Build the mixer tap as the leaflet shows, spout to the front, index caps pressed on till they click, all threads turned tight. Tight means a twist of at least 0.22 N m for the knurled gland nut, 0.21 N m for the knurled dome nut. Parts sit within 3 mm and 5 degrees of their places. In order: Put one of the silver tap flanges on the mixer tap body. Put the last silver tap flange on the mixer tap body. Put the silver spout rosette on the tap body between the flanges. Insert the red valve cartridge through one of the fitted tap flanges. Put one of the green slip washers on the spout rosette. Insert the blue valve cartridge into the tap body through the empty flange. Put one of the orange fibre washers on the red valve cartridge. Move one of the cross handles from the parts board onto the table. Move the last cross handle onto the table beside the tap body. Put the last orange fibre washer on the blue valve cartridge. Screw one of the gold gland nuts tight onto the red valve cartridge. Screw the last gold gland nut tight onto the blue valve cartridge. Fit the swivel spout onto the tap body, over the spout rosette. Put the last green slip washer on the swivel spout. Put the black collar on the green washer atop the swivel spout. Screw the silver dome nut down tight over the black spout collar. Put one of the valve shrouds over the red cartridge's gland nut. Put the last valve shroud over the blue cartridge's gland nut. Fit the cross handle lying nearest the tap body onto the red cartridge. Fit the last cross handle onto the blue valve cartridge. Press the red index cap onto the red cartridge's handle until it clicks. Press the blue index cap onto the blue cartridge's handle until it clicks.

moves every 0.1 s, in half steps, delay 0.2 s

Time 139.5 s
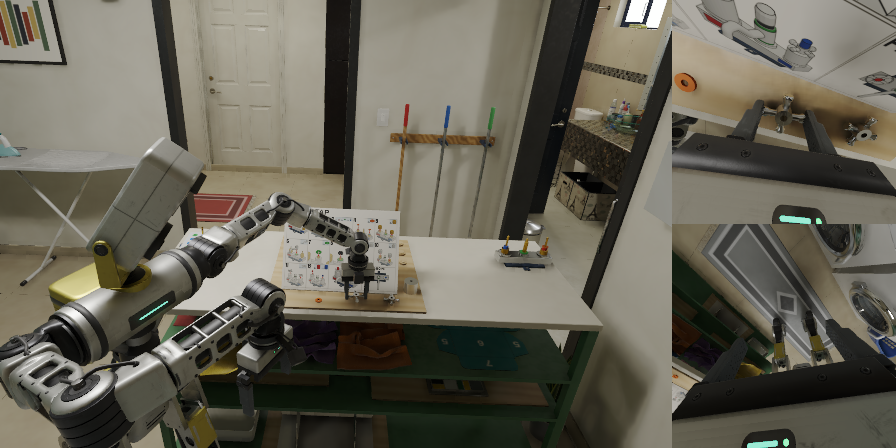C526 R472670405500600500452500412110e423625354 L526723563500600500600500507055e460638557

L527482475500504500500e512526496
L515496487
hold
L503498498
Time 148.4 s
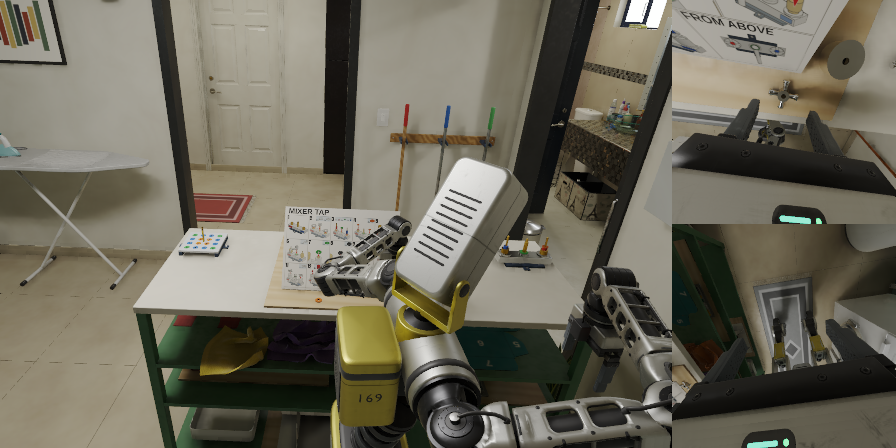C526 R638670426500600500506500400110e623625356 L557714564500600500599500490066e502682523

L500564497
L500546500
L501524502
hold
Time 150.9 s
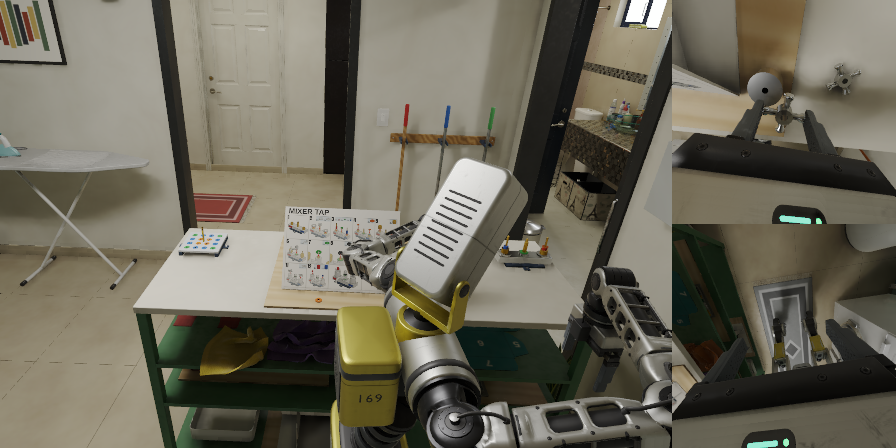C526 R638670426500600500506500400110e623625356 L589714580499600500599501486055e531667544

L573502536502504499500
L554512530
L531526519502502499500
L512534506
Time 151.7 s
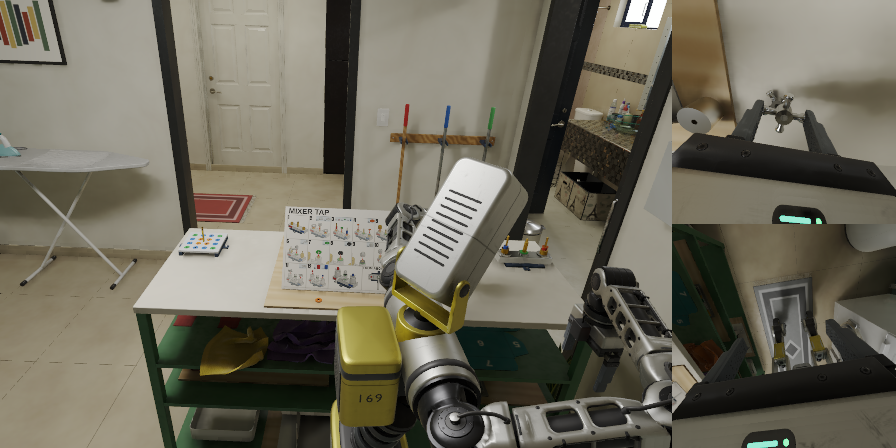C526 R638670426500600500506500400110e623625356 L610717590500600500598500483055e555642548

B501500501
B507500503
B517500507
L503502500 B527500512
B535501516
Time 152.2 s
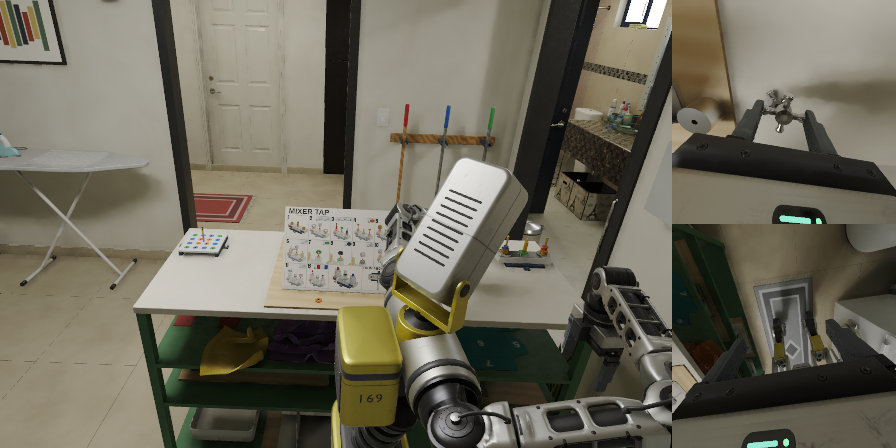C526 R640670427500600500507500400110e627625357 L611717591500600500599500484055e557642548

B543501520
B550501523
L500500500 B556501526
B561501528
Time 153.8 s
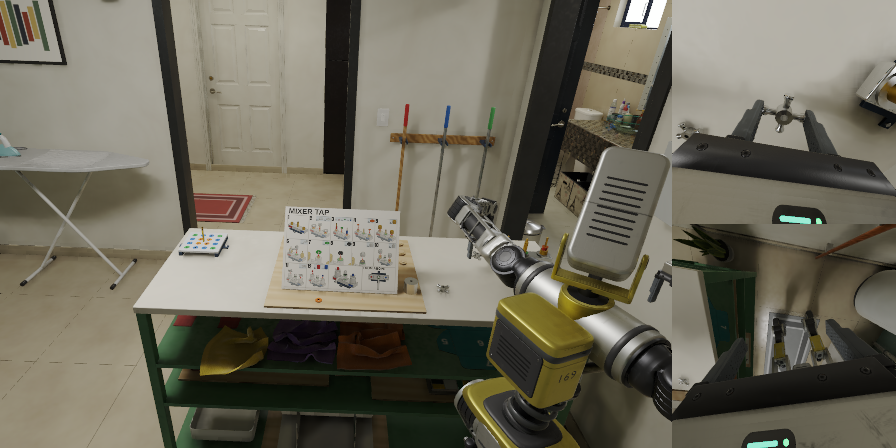C526 R729670480500600500537500407110e737625409 L650717627500600500599500515055e611642569

B518500508
B508500504
hold
hold
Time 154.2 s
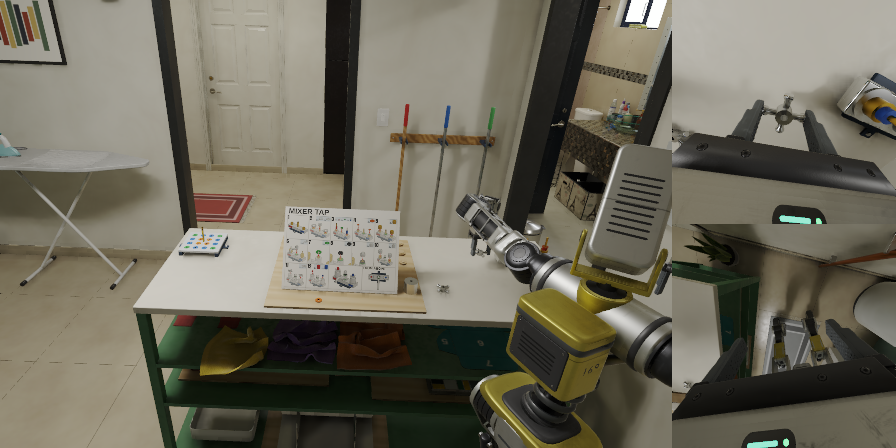C526 R736670486500600500540500408110e746625415 L653718630499600500598501518055e616642572

hold
hold
hold
hold
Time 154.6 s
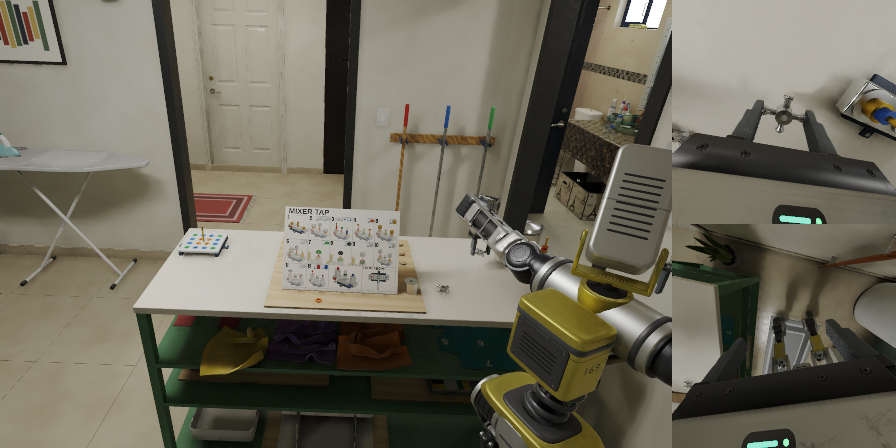C526 R735670486500600500540500408110e746625415 L653717630500600500598500518055e616642572

L500518500
L500536500
L500552500
L500558500e536504508
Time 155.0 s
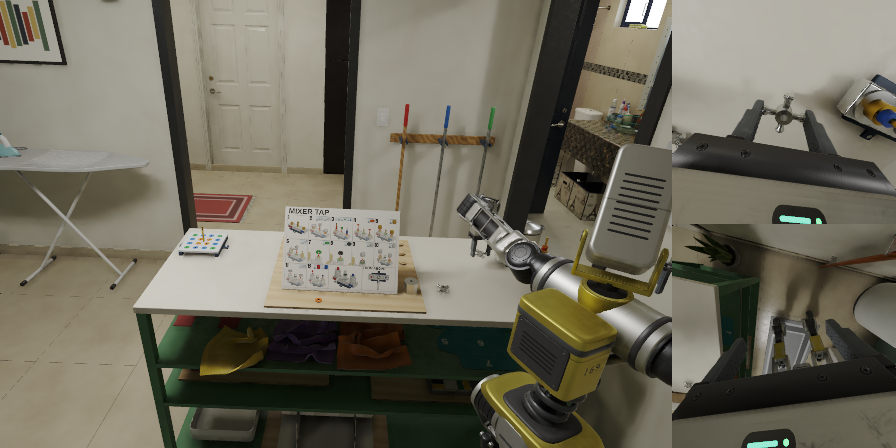C526 R735670486500600500540500408110e746625415 L653723630500600500598500518055e617642572

L500550500e534502505
L500532500e521502502
L500514500
L500504500
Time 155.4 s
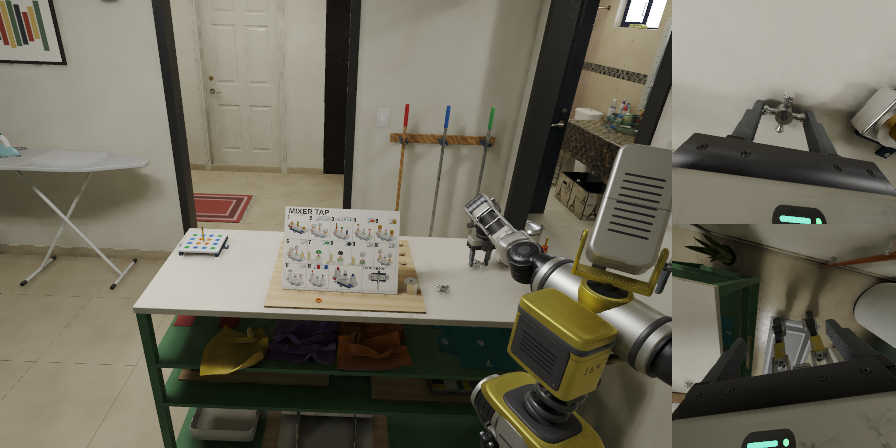C526 R735670486500600500540500408110e746625415 L653732630500600500598500518055e624643573

L500500500
hold
L500500500500500500511
hold
hold
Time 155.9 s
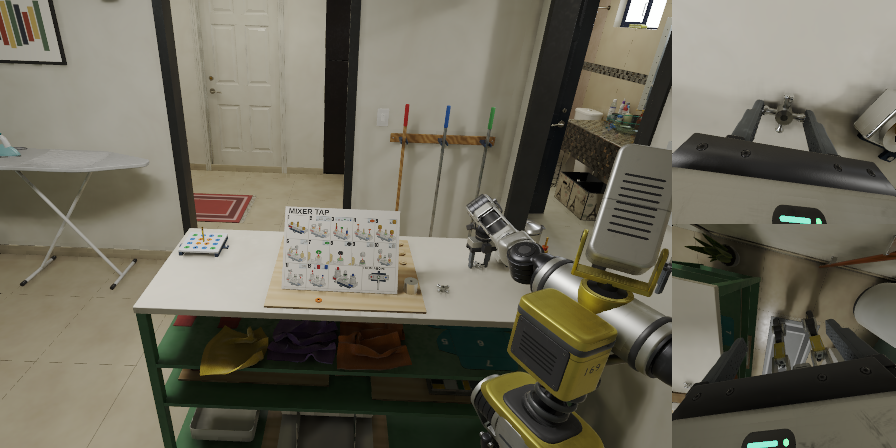C526 R735670486500600500540500408110e746625415 L653732630500600500598500518066e624643573

hold
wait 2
L500478500
L499456498
L488450487500502500500e441500491
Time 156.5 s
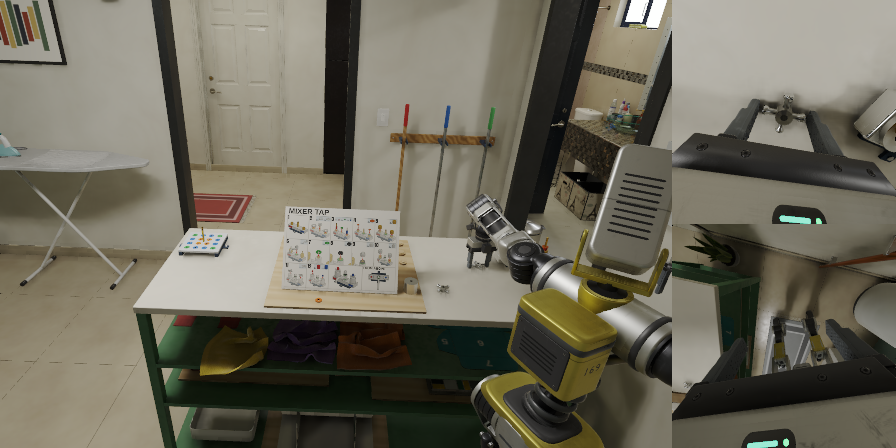C526 R735670486500600500540500408110e746625415 L653729630500600500598500518066e623642573

L479454475498506501500e415530483
L480456470500508500500
L477458462500510500500
L469460451500512500500
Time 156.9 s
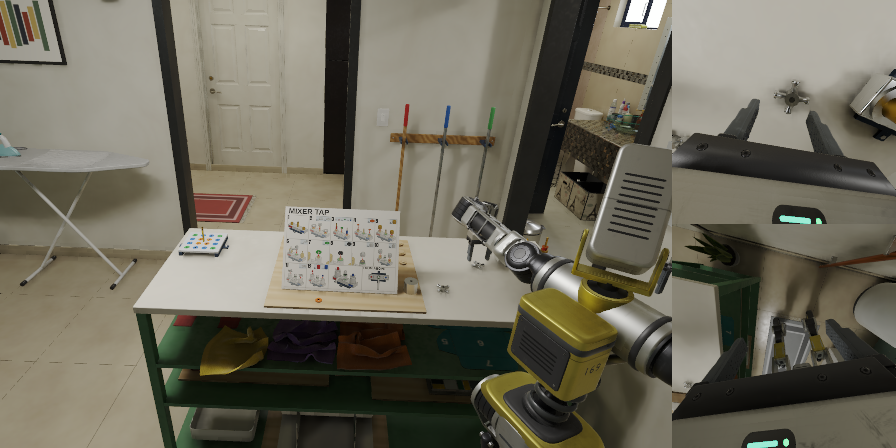C526 R735670486500600500540500408110e746625415 L649720626500600500599500514066e607649569

L457460445498512501500e446580457
L447454435498514501500e446556453
L439448423498518501500e442544448
L436446420500518503500e445530449
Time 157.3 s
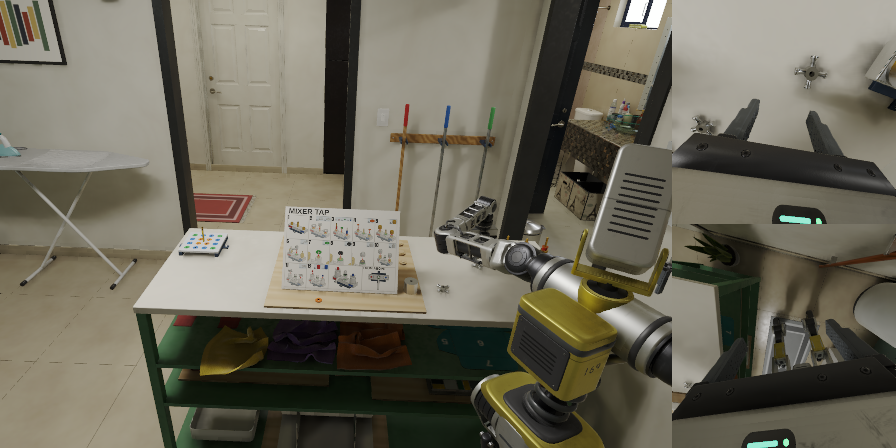C526 R735670486500600500540500408110e746625415 L640709612501600500600499503066e595668560

L443448425500518503500e447510452
L457458438498516501500e457498462
L469472454497512502500e471496474
L481484474e482496486
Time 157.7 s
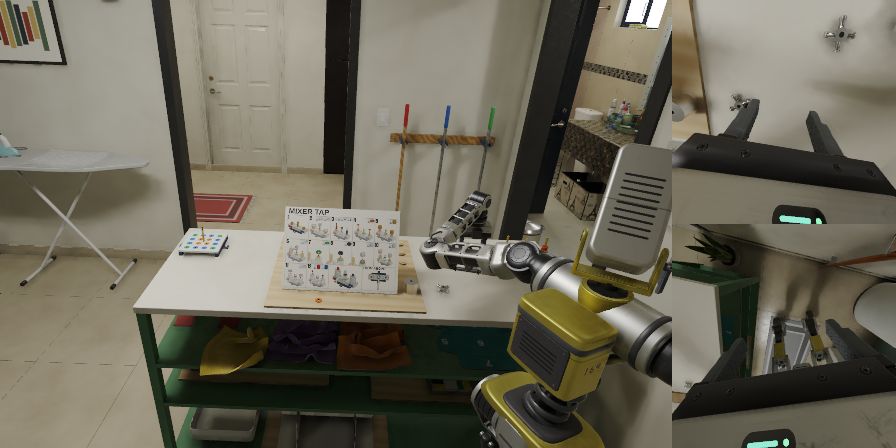C526 R735670486500600500540500408110e746625415 L630700599500600501600500492066e583673550

L493494490
hold
hold
hold
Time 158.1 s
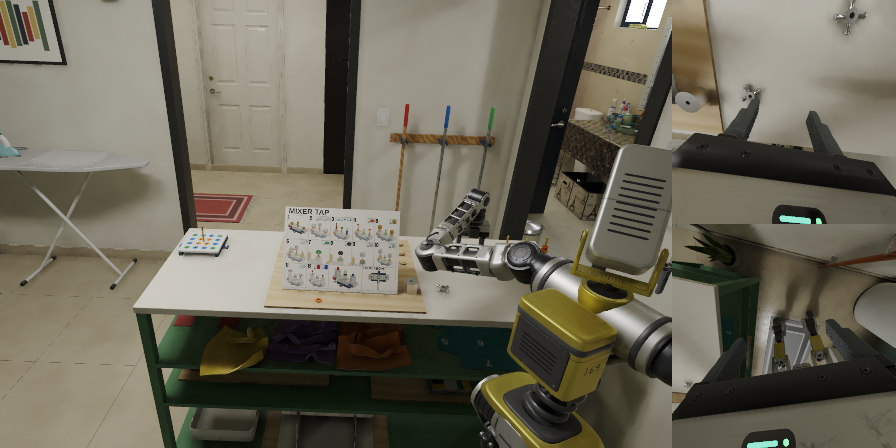C526 R735670486500600500540500408110e746625415 L627698595499600500599501489066e581672548

B496500504
B486500515
B473499530
L492500499500500497500 B461498545
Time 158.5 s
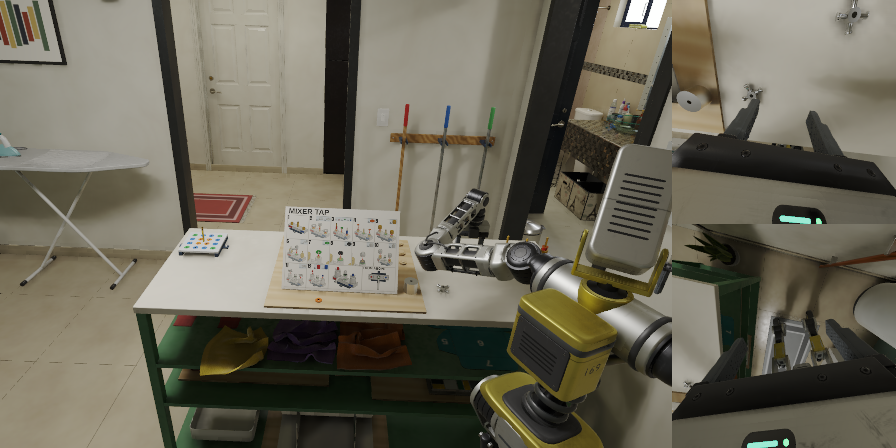C526 R733670486499600500541500409110e744625416 L623698594499600500600501491066e577672546

R494498499 B450498556
L496498498 B443497565
R496498501 B439496570
B438496571
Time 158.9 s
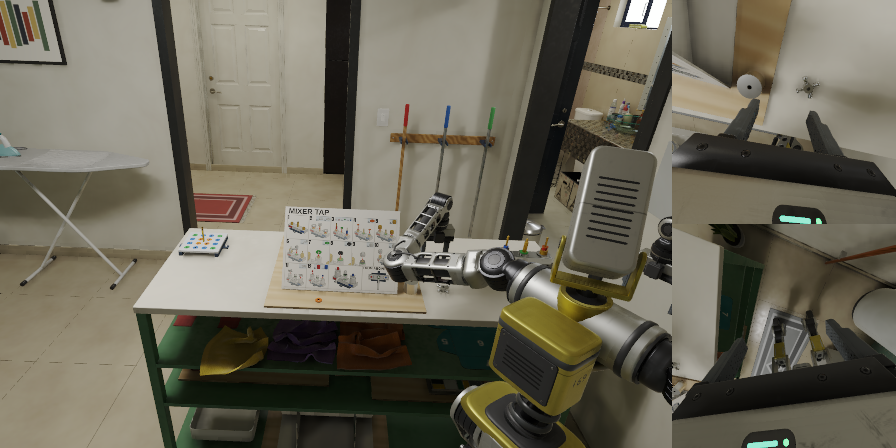C526 R706670491500600500556500417110e729625423 L580698579500600500600500507066e543672524

R502500499 B440496568
B445496563
B453497555
B463498543
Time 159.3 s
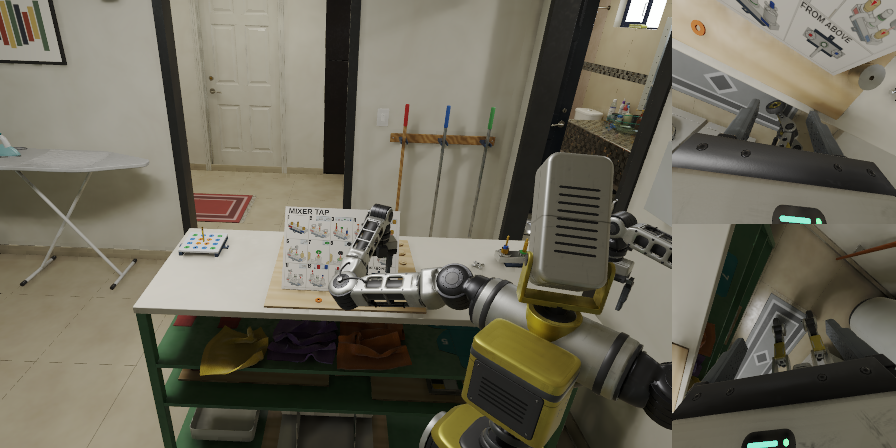C526 R668670489500600500573500432110e708625428 L525698546500600500595500530066e506672488

B475499529
R504502502 L505500504 B488500514
R506502501
L505502504
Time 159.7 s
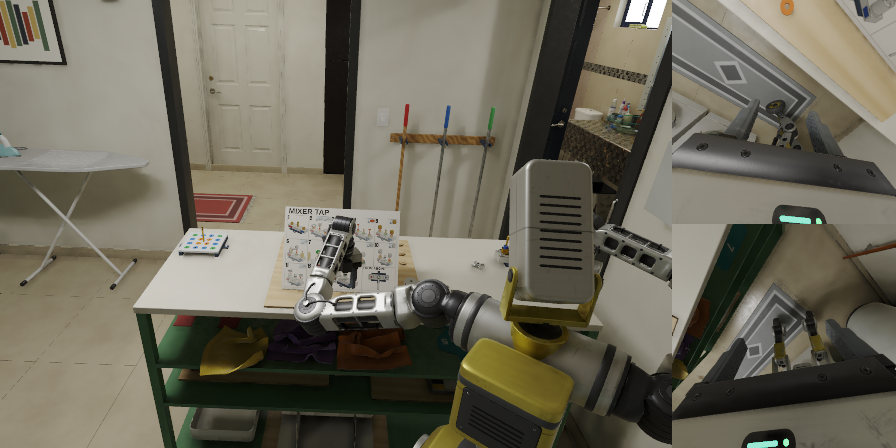C526 R656670486500600500578500437110e699625429 L509697533500600500593499537066e492672469

hold
hold
hold
hold
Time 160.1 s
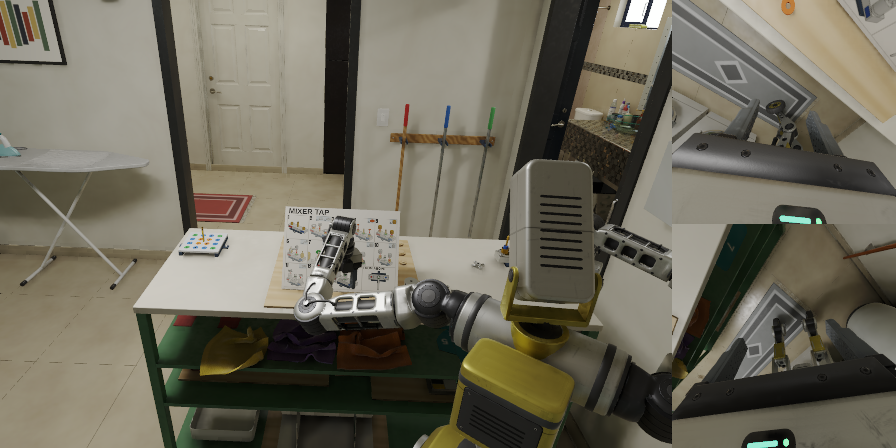C526 R657670487500600500578500437110e699625429 L510698533500600500593500537066e492672470

L492508513500500500469
L482518530
L472528550
L464534563
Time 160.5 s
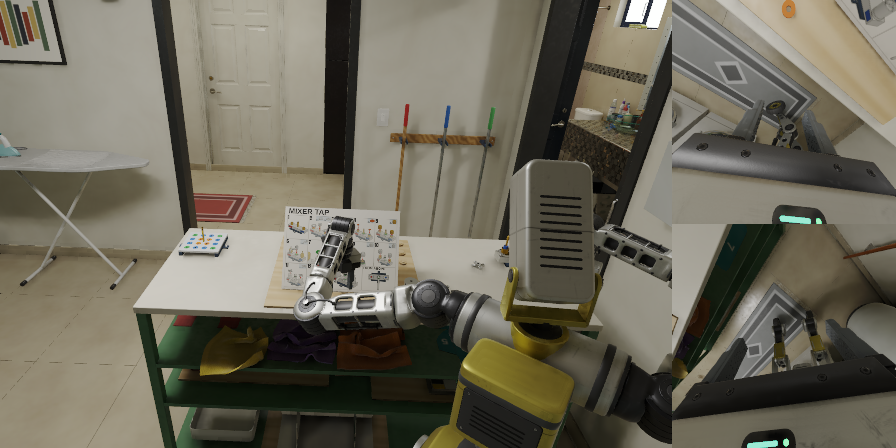C526 R657670487500600500578500437110e699625429 L509700536500600500593500537035e492672472

L454540573
L451544578
L456542575
L461536566
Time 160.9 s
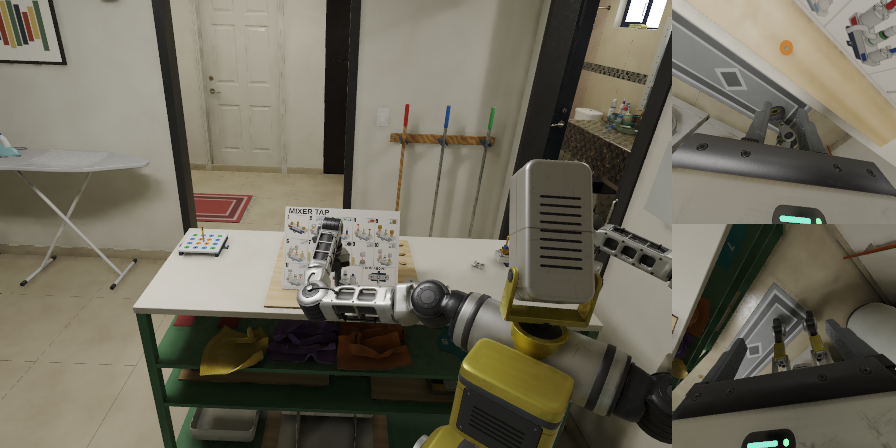C526 R657670487500600500578500437110e699625429 L498709554500600499593500537035e494667481

L471526548
L479516533
L490508517
hold
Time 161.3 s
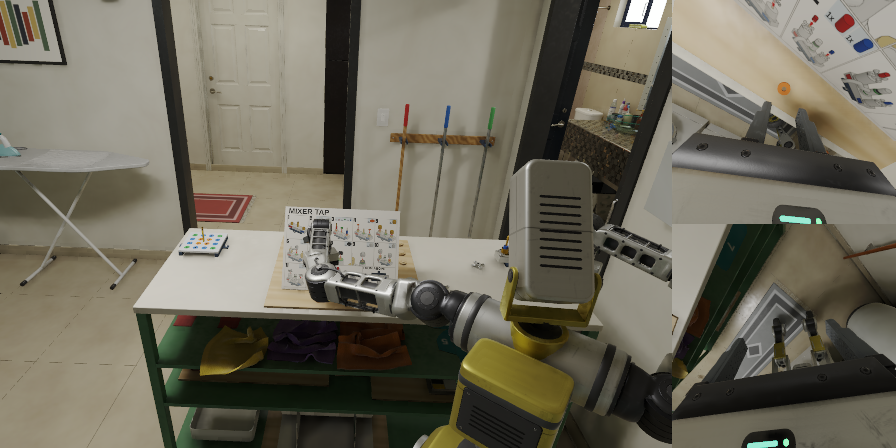C526 R657670487500600500578500437110e699625429 L493714563500600500593500537035e498660491

hold
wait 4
L501500502
hold
hold
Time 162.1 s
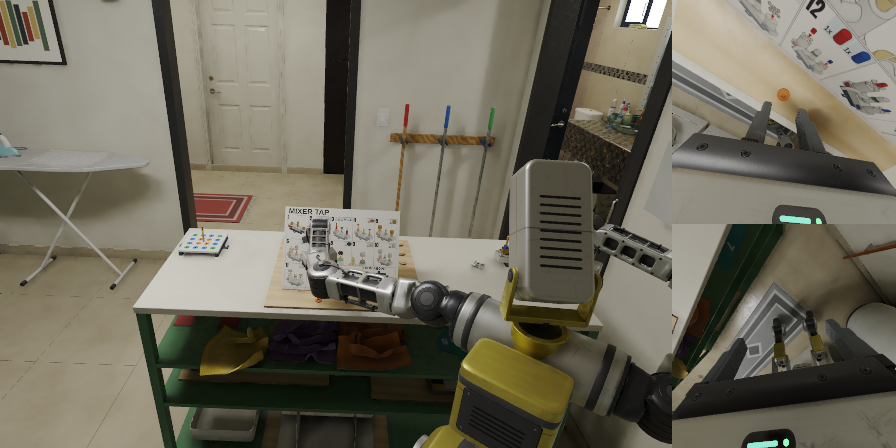C526 R657670487500600500578500437110e699625429 L493715563500600500593500537035e498660491

hold
L500518500e499494498
L500538500
L497554500
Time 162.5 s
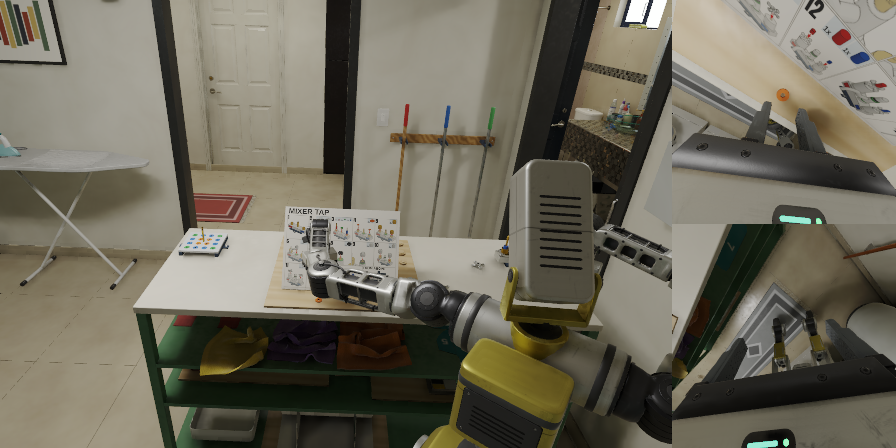C526 R657670487500600500578500437110e699625429 L493716564500600500593500537035e498659492

L500560500
L500554500
L500538500
L500518500
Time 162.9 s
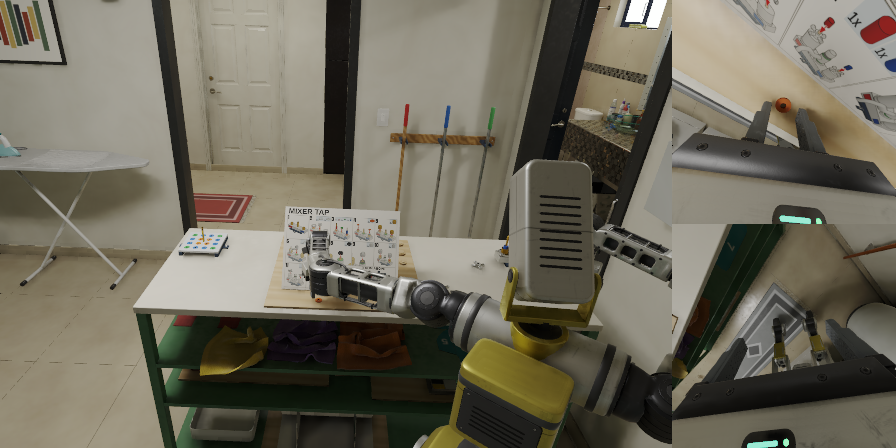C526 R657670487500600500578500437110e699625429 L493728563500600500593500537035e499659493

L500506500
hold
hold
L500500500500500500481
hold
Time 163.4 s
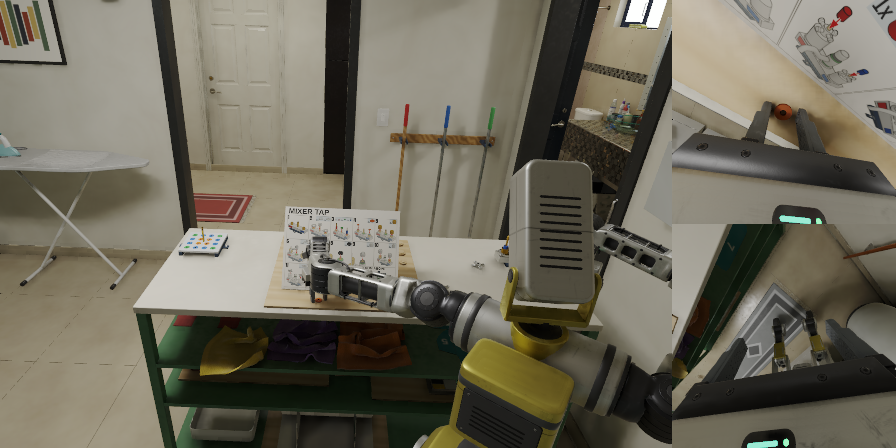C526 R657670487500600500578500437110e699625429 L493730563500600500593500537035e499659493

hold
hold
L500500500500500500493
L500500500500500500504
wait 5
Le500514497
Le502526496
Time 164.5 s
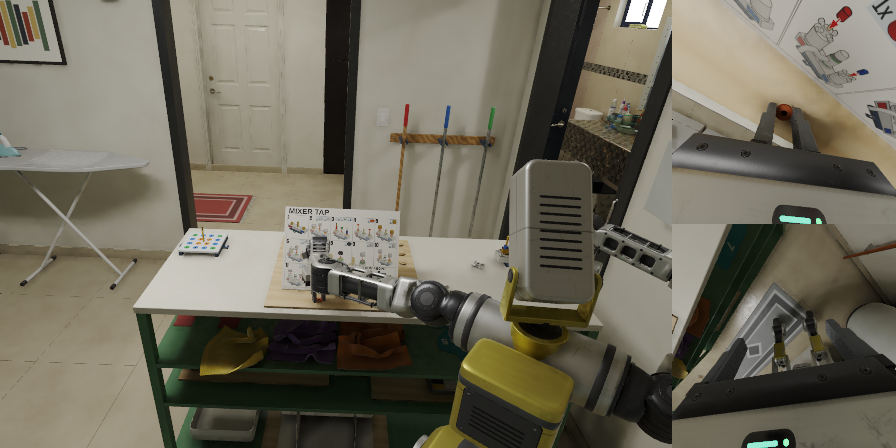C526 R657670487500600500578500437110e699625429 L492730563500600500593500537022e499659493

Le504534492
Le506536495
Le508536494
Le510536497
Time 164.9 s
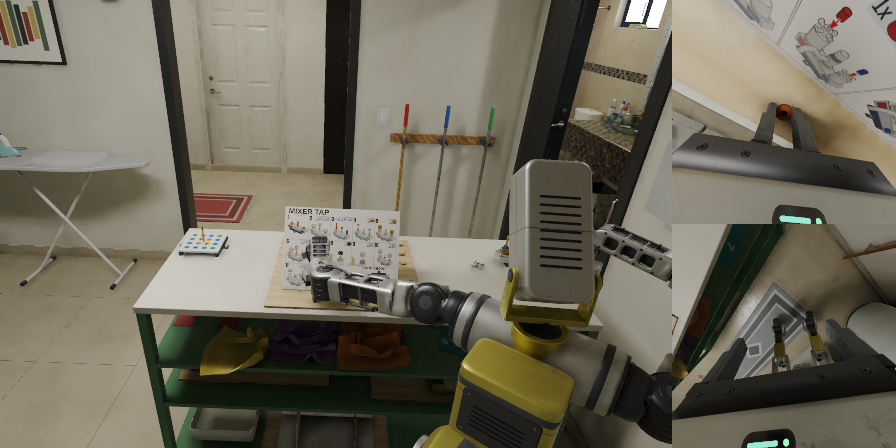C526 R657670487500600500578500437110e699625429 L493730563500600500593500537022e500666492

Le513536501
Le516536501
Le518536501
Le520534503
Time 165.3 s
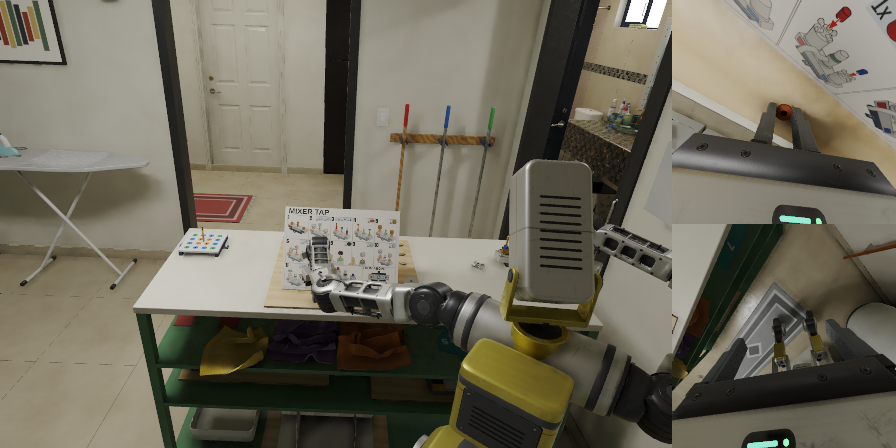C526 R657670487500600500578500437110e699625429 L493730564500600500593500537022e503674492

Le521532505
Le523530508
Le526530508
Le527528510
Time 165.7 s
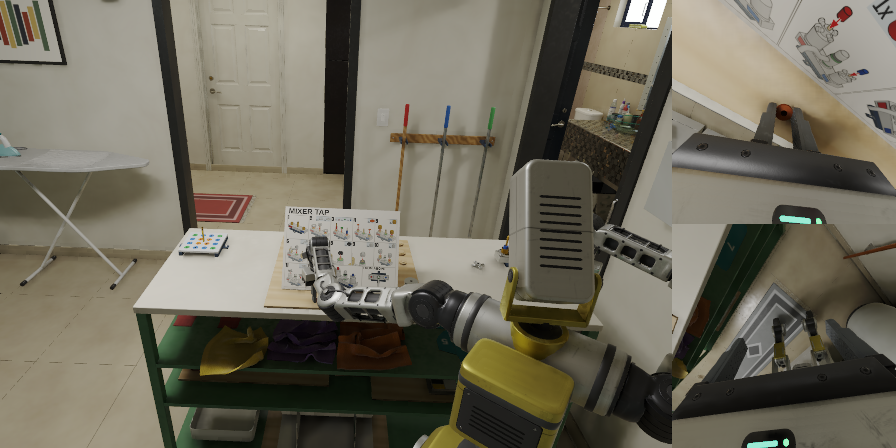C526 R657670487500600500578500437110e699625429 L493730564500600500593500537022e508681493

Le527524510
Le528522512
Le529520513
Le531518515
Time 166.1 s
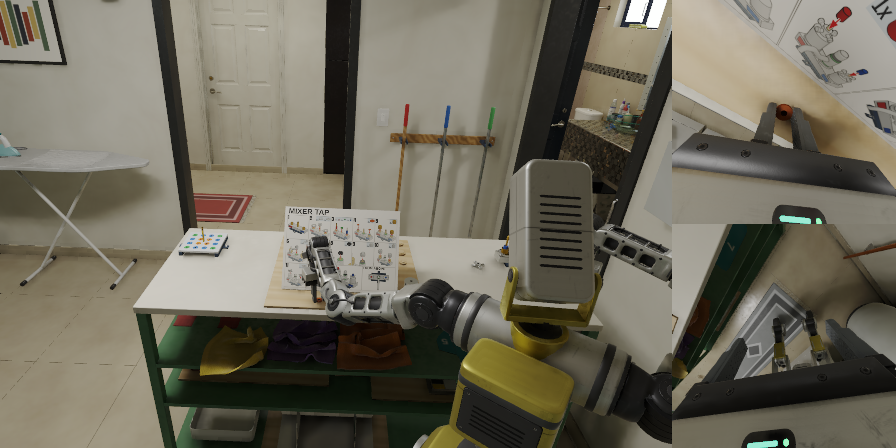C526 R657670487500600500578500437110e699625429 L493730564500600500593500537022e514686495

Le531516515
Le531514515
Le532512516
Le533508518
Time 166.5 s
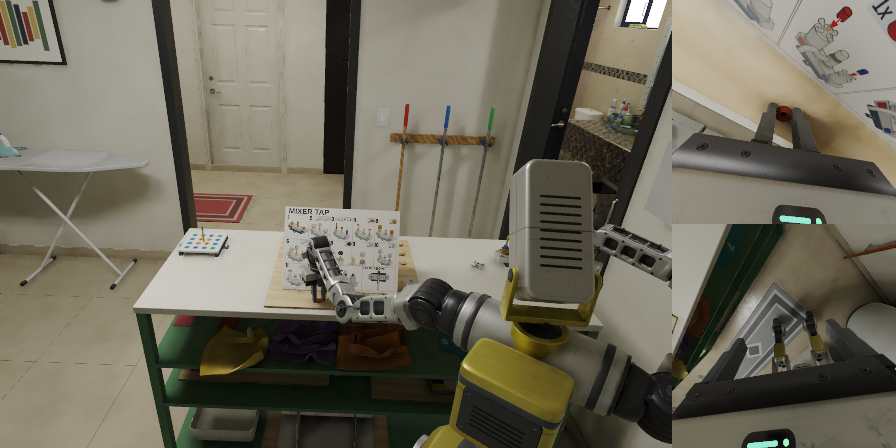C526 R657670487500600500578500437110e699625429 L493730564500600500593500537022e520690498

Le531506519
Le530504518
Le531502519
Le531500519
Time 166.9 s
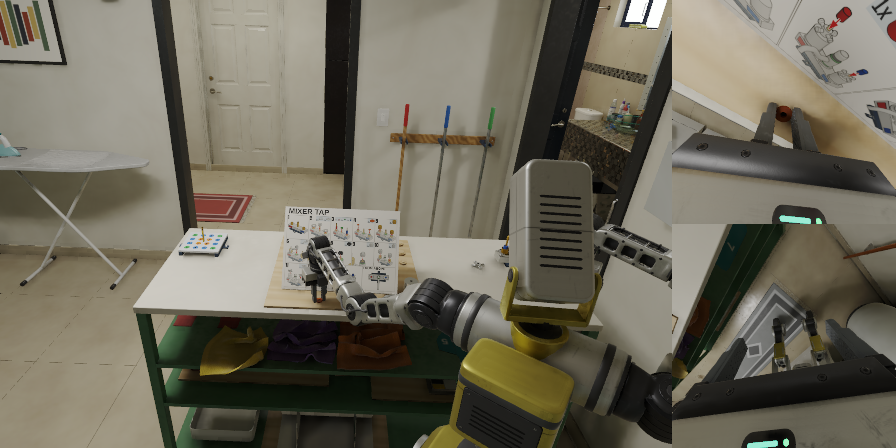C526 R657670487500600500578500437110e699625429 L493730564500600500593500537022e527691502

Le531496519
Le530494520
Le530492520
Le530490520
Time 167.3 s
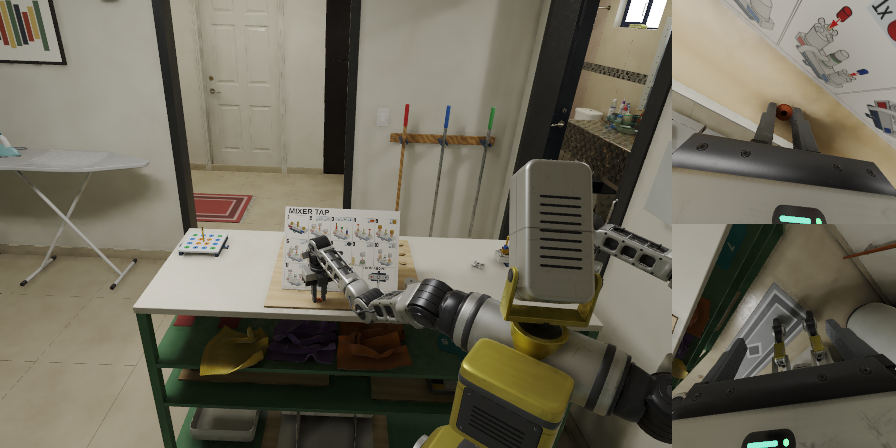C526 R657670487500600500578500437110e699625429 L493730563500600500593500537022e534691507

Le530486520
Le528484522
L500490500
L500468500e509484513
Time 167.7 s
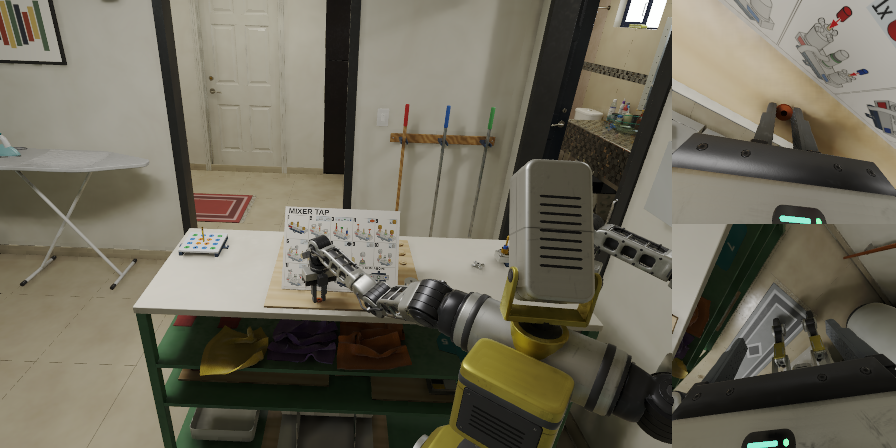C526 R657670487500600500578500437110e699625429 L493730564500600500593500537022e540688511

L494440492
L488414477
L479402461e495474514
L468400446e514446532
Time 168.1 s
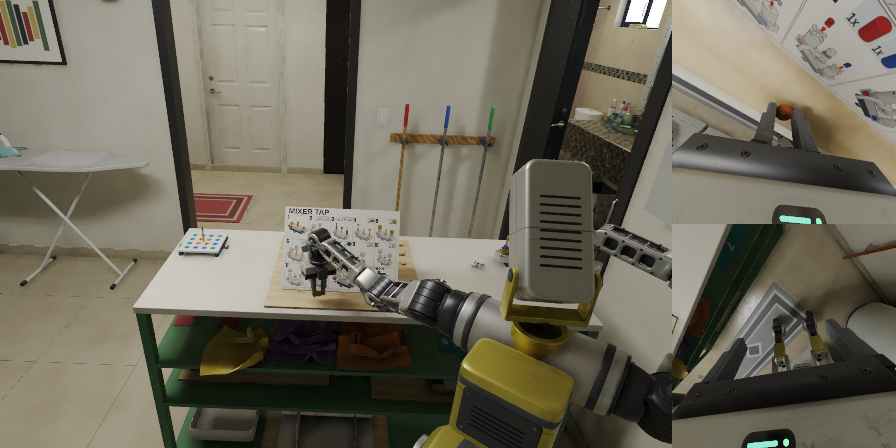C526 R657670487500600500578500437110e699625429 L491715560500600500593500537022e541685513

L465400439e524422542
L466402433e516410538
L465402432e501406529
L463400433e491406519
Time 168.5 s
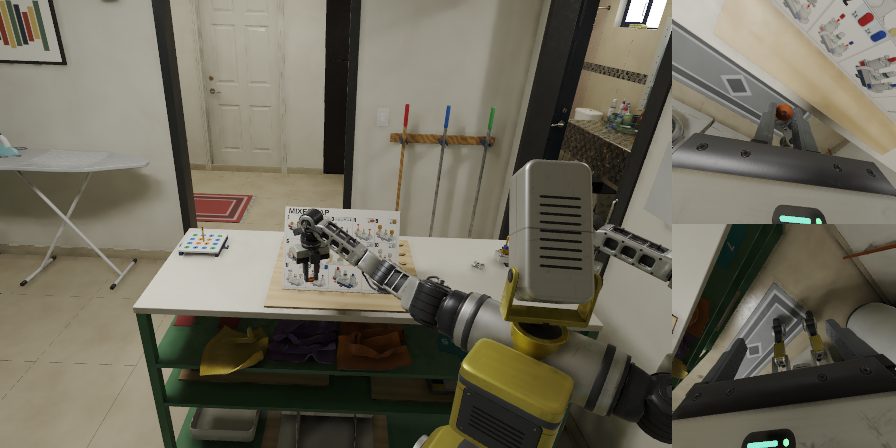C526 R657670487500600500578500437110e699625429 L483694547500600501593500537022e544670521

L463400436e480406510
L463402436e475408503
L467406438e471408494
L467412442e471416487
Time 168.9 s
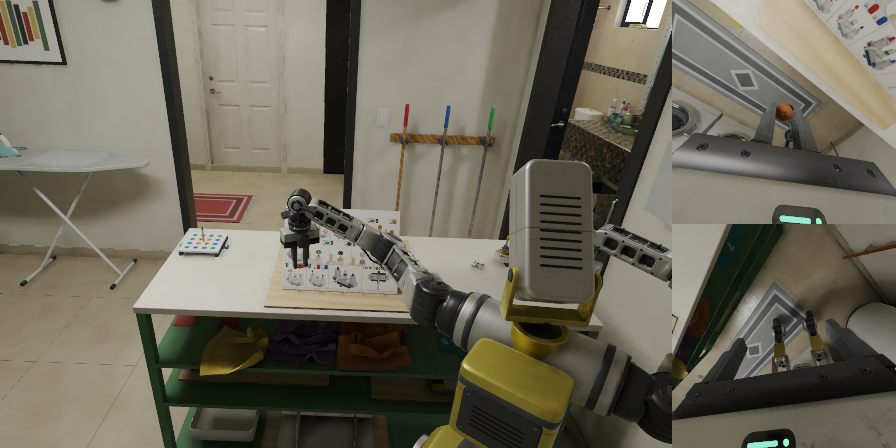C526 R657670487500600500578500437110e699625429 L475672532500600500593500537022e541649523

L473428453e474430485
L481448467e482448486
L489468481e493466490
Le496484495
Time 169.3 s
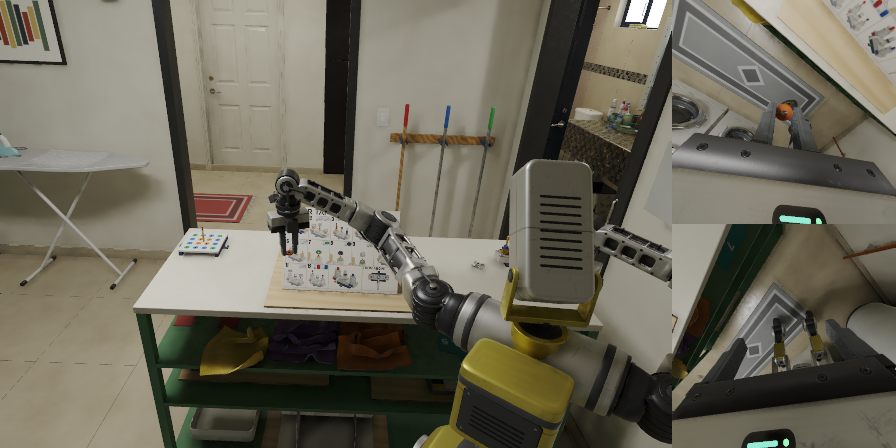C526 R657670487500600500578500437110e699625429 L470657523500600500593500537022e536634520

hold
hold
hold
hold
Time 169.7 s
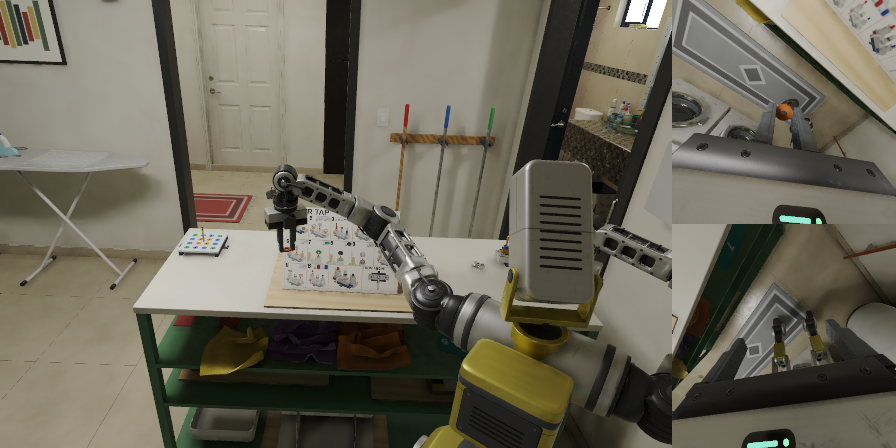C526 R657670487500600500578500437110e699625429 L470657523500600500593500537022e535632520

hold
B499500496
B497500490
B494500483
B491500477
L502500499 B488500470
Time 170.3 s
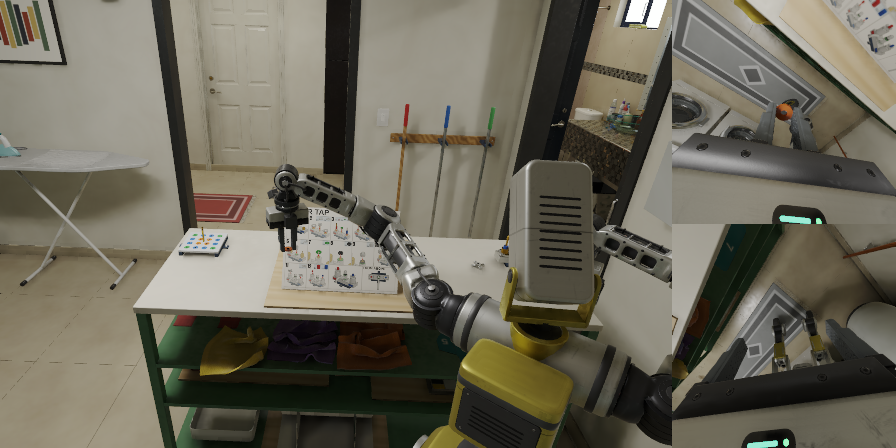C526 R658670484500600500576500435110e699625425 L473657525500600500594500534022e538632520

B486501464
R502500499 L501500502 B484501458
L501500502 B482501452
B479501446
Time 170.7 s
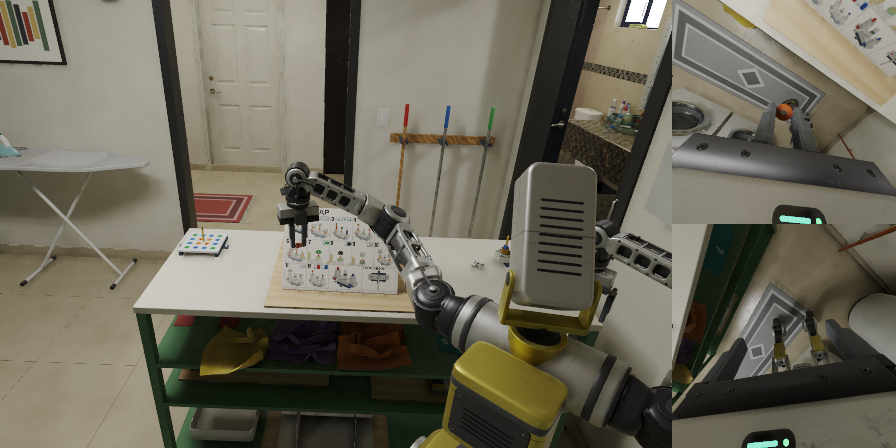C526 R662670474500600500570500429110e696625410 L480657532500600500597500526022e547632521

B477501441
L500500500 B476501436
B474501432
R502500499 B473502429
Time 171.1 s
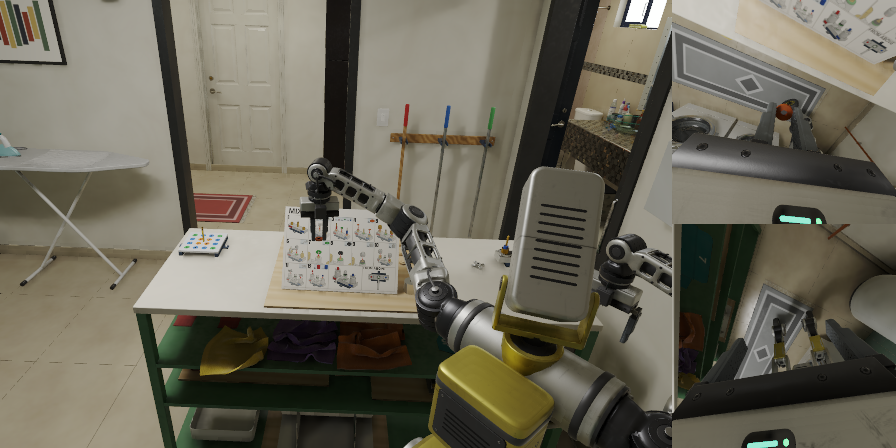C526 R666670452500600500555500416110e689625384 L500657544500600500600500507022e561632521

B471502425
B470502422
B469502420
B469503418
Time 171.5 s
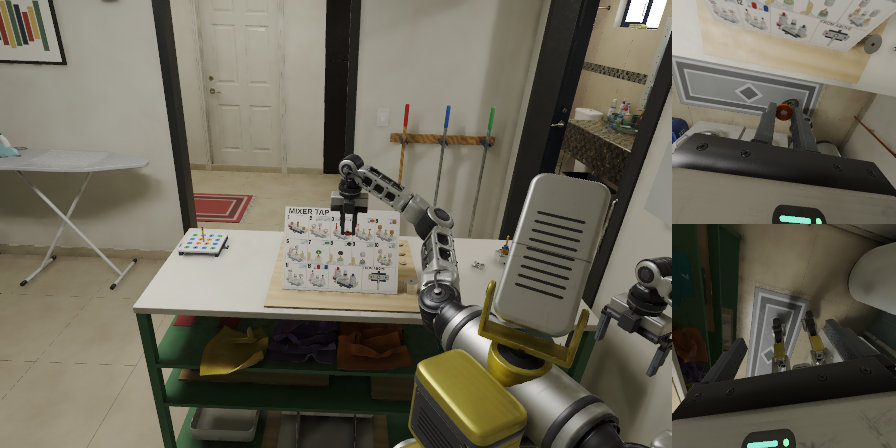C526 R666670430500600500537500407110e672625355 L521657553500600500599500487022e579632517

L501500502 B469503417
B468503417
B468502416
B468502416
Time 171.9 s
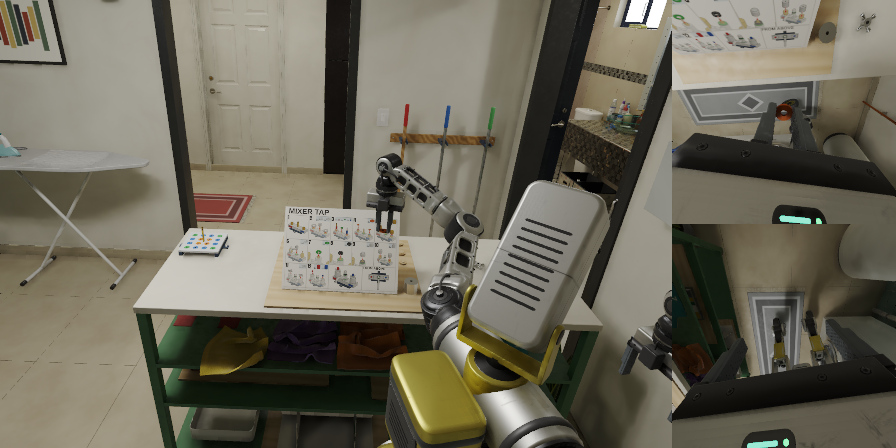C526 R659670398500600500510500400110e647625328 L554657557500600500591500460022e597632508

B469502418
B469502420
B470502422
B471502424
